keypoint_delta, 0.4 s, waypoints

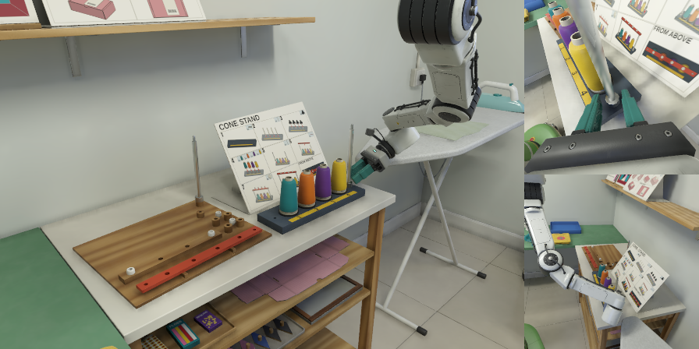R 296 536 1291, -79 57 -22, -27 0 96, 37. Base. Camera 1396, -1 38 93, 100 2 0

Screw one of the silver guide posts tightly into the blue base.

R483512496 B500500500
